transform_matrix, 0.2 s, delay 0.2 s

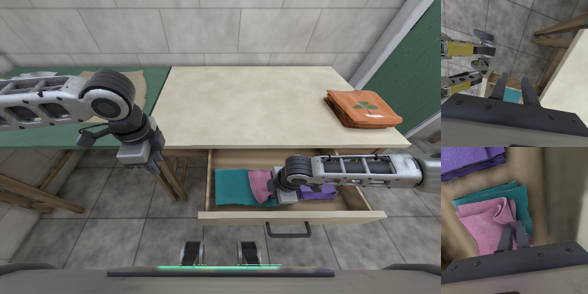R 314 -197 699, 7 0 -100, -100 -1 -7, 9. L 322 174 895, 0 0 -100, 100 8 0, 30. Base. Head 0 52. Camera 115 0 1238, 62 0 -79, 0 -100 0
right matrix: 0.011 -0.998 0.066 0.314 -1.000 -0.011 0.005 -0.197 -0.004 -0.066 -0.998 0.699; gripper: 0.009
left matrix: -0.080 0.997 -0.001 0.322 0.997 0.080 0.003 0.174 0.003 -0.001 -1.000 0.895; gripper: 0.030
base: 0.000 0.000 0.000
head: 0.001 0.907

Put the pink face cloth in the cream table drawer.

right matrix: 0.010 -0.998 0.055 0.313 -1.000 -0.010 0.007 -0.197 -0.006 -0.055 -0.998 0.695; gripper: 0.020
left matrix: -0.081 0.997 -0.001 0.322 0.997 0.081 0.003 0.174 0.003 -0.001 -1.000 0.895
